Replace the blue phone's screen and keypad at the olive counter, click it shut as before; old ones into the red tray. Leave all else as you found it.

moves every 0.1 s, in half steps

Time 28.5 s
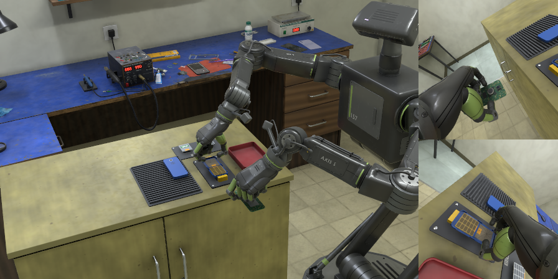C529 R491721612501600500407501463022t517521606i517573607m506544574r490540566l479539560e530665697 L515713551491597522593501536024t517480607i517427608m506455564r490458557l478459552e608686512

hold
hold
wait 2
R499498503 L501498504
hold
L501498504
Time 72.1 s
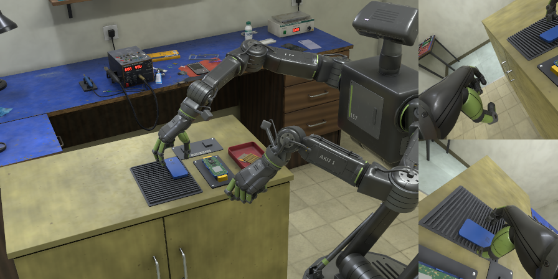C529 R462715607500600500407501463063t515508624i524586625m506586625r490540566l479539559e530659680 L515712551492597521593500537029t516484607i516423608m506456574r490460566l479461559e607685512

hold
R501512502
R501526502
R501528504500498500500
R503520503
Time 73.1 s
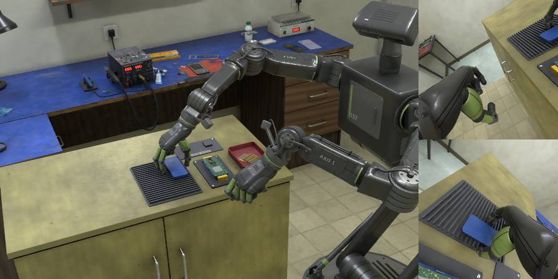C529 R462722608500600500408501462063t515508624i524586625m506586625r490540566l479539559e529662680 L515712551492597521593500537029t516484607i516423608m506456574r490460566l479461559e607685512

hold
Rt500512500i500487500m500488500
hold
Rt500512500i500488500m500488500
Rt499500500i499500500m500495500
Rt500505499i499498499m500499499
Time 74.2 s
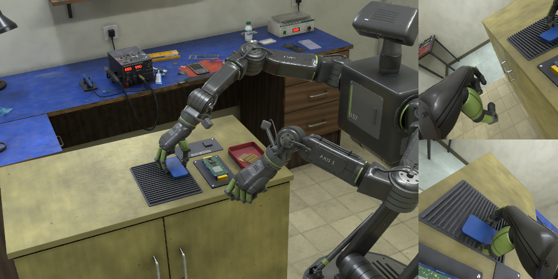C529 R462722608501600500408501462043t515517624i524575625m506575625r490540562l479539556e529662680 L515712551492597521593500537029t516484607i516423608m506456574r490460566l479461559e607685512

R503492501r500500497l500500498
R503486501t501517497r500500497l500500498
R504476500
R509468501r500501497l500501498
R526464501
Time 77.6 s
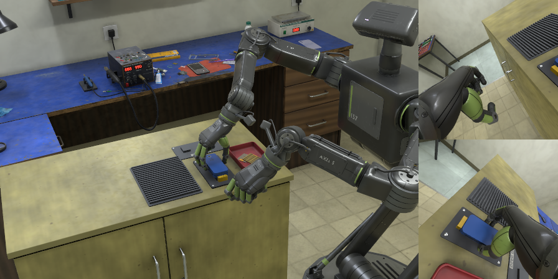C529 R494720607500600500407500463054t515512624i524581626m506581625r490543556l478541551e532652689 L515712551492597521593500537029t516484607i516423608m506456574r490460566l479461559e607685512

Ri500503500r500498507l501498506
Rr500499504l501500503
R501490502r500500504l500500503
R501482502r500500502l500500502
R503476503r500500502
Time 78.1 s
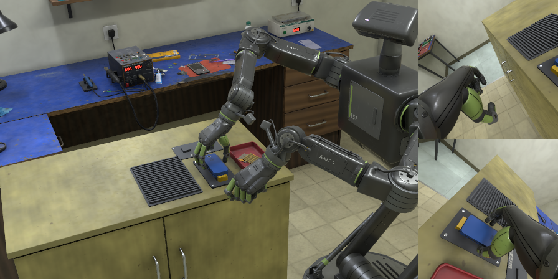C529 R493719607500600500407500463059t515510624i524584626m506583625r490541563l478540557e533651690 L515712551492597521593500537029t516484607i516423608m506456574r490460566l479461559e607685512

R504476505r500500502
R505476507r500500502l501500501
R503478507l501500501
R502486506r500499501
hold
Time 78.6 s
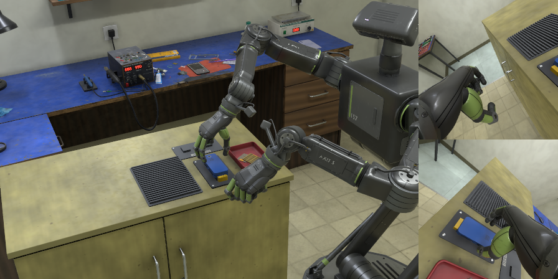C529 R494714608500600500407500463059t515510624i524584626m506583625r490541566l479539559e534649691 L515712551492597521593500537029t516484607i516423608m506456574r490460566l479461559e607685512

R503498501
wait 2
Rt516506501i500510499m500505501r500500501
Rt543530494i501528493m500518502r500500517l501498505
Rt554554478i502548481m499541496r497527548l497506529
Rt538571460i502547474m498558481r492578547l487539544
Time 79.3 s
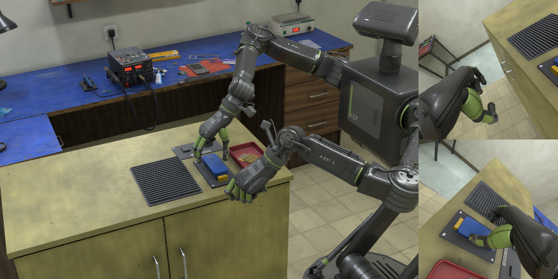C529 R494714608500600500407500463058t556534620i525611620m506602627r490541586l481538568e534649691 L515712551492597521593500537029t516484607i516423608m506456574r490460566l479461559e607685512

Rt502569454i502531479m498550476r493598517l477576525
Rr496576488l482573502
Rt489519486i500504496m500506494l495548483
Rt496501500i496491509m500494505r500510492l500516488
Rt497486510i491462526m499454521r500483510l502497501
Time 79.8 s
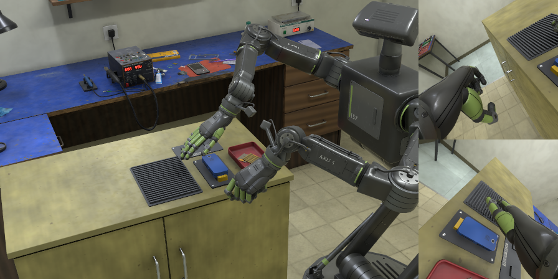C529 R494714608500600500407500463029t561600576i526640600m505648607r483640602l459619589e534649691 L515712551492597521593500537029t516484607i516423608m506456574r490460566l479461559e607685512

Rt488472514i491430529m500410504r504430513l507460516
Rt476460508i495418515m502405467r507403481l515426498
Rt468457496i498445503m502441452r507424455l516429469
Rt475471493i501471496m502481464r504467452l506459457
Rt486483494l504490471
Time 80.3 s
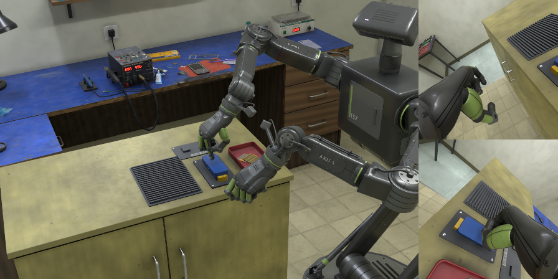C529 R494714608500600500407500463000t529551584i516554626m506545579r490540575l474538570e534649691 L515712551492597521593500537029t516484607i516423608m506456574r490460566l479461559e607685512

Rt493494497m500498495r500500492l504500493
Ri500497499r500500497l501500497
R501504502t498498499i500498499m500500498
R503510501
R503512501t499499499
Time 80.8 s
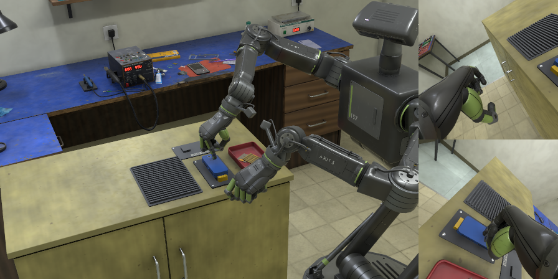C529 R494715608500600500407500463000t522544581i518547624m506544574r490540566l477539560e533649691 L515712551492597521593500537029t516484607i516423608m506456574r490460566l479461559e607685512

R503510501
R503508501i500502501
R501508502i500502501
R501510502
R501512502
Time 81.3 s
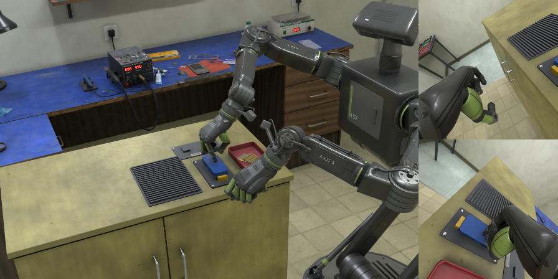C529 R494717608500600500407500463000t521544580i518546624m506544574r490540566l477539560e533651691 L515712551492597521593500537029t516484607i516423608m506456574r490460566l479461559e607685512

R503518501i499503501
R503522503
R503526503
R503532503i499506502
R506534504
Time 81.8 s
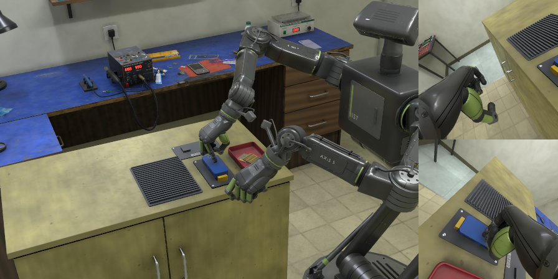C529 R493718608499600499407498463000t521544580i518543623m506544574r490540566l477539560e533651691 L515712551492597521593500537029t516484607i516423608m506456574r490460566l479461559e607685513

R508536503
Ri498509503
R508536503
Ri498510503
Ri498511504
R508534503
R508518503
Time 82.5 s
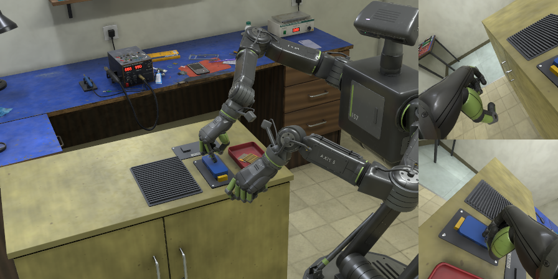C529 R493718608499600498407498463000t521544580i518544623m506544574r490540566l477539560e533652691 L515712551491597521593500537029t516484607i516423608m506456574r490460566l479461559e607685513

R508498503i497514504
R506470504
R505438507i498512503e514470508
R510416520i500499500e520460520
R517416534i501492498
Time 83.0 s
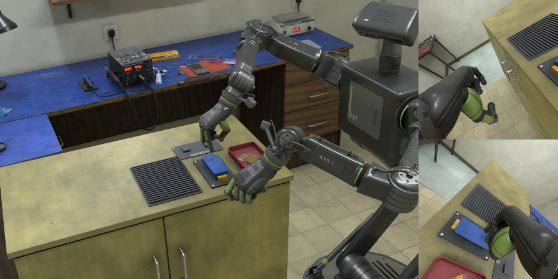C529 R495705610500600500407500463000t521544580i516556627m506544574r490540566l477539560e535646694 L515712550492597521593500537029t516484607i516423608m506456574r490460566l479461559e607685512

R520434542i502491498
R518454542i501494498
R515470535
R513478527i500499500
R508488516i500499500
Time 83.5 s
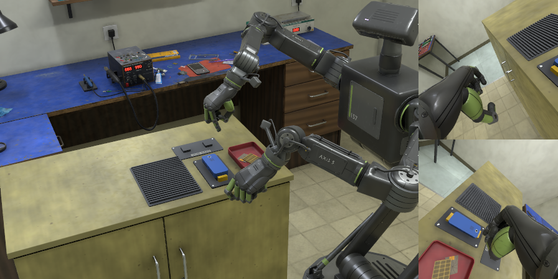C529 R499695620500600500407500463000t521544580i517549625m506544574r490540566l477539560e540642704 L515712551492597521593500537029t516484607i516423608m506456574r490460566l479461559e607685512

hold
Ri500499500
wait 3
Rt500501502i499504501m500500501
Rt499500515i498518504m500501512r500499505l501500501
Rt497483537i498536504m499509532r499501524l501498514
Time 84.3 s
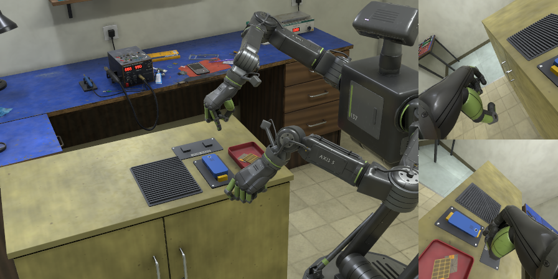C529 R499695620500600500407500463000t521545584i517550625m506544577r490540567l478539560e540642704 L515712551492597521593500537029t516484607i516423608m506456574r490460566l479461559e607685512

Rt495455542i502546502m498538547r498527550l499510539
Rt495445527i503539498m497559538r497555550l495542547
Rt497460508i504529496m499553519r498564530l493563529
Rt499480498i503516496r500538507l495555505
Rm501510499r500518498l499528493
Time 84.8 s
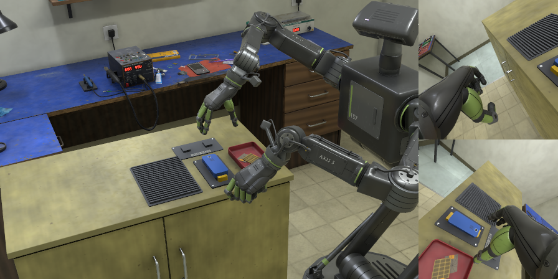C529 R499695620500600500407500463093t515492624i519598626m504601626r487595624l472586610e540642704 L515712551492597521593500537029t516484607i516423608m506456574r490460566l479461559e607685512

Rr500508498l500511495
Ri501504499
hold
hold
hold
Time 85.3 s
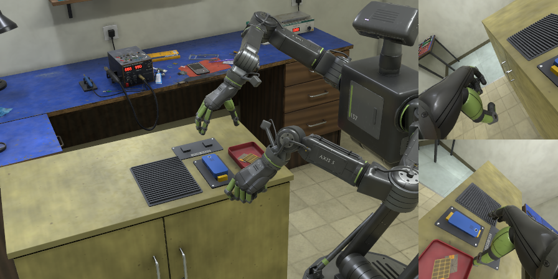C529 R499695620500600500407500463096t515488623i521606624m504606625r487607621l472605602e540642704 L515712551492597521593500537029t516484607i516423608m506456574r490460566l479461559e607685512

hold
hold
hold
hold
hold
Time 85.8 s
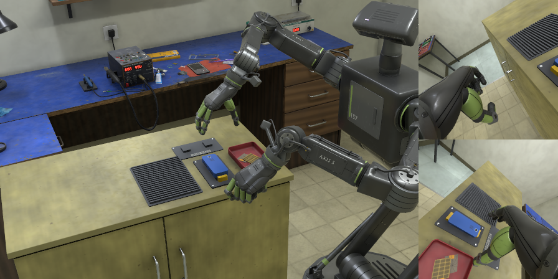C529 R499695620500600500407500463096t515488623i521606624m504606625r487607621l472605602e540642704 L515712551492597521593500537029t516484607i516423608m506456574r490460566l479461559e607685512

hold
hold
hold
hold
hold
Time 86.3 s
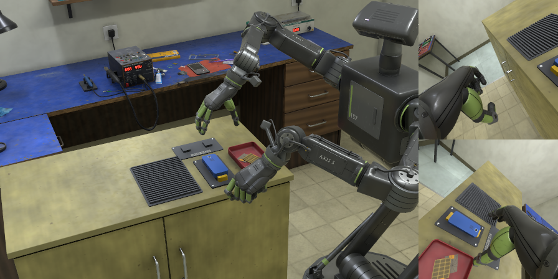C529 R499695620500600500407500463096t515488623i521606624m504606625r487607621l472605602e540642704 L515712551492597521593500537029t516484607i516423608m506456574r490460566l479461559e607685512

done
